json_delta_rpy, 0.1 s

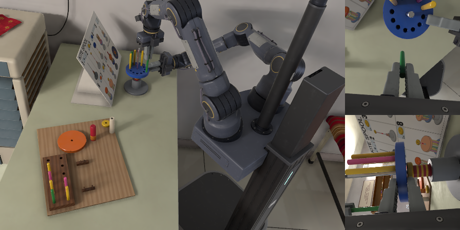R 577 110 110, 18 98 0, 0 0 -100, 14. L 512 174 239, 0 1 -100, -7 -100 -1, 8. Base. Camera -441 1001 1100, 49 -54 -69, -64 -75 14

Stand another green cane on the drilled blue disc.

{"right": {"grip": 0.00}, "left": {"position": {"x": 12.5, "y": -13.5, "z": -1.0}, "rotation": {"roll": 0.2, "pitch": -0.2, "yaw": -1.1}, "grip": 0.00}}
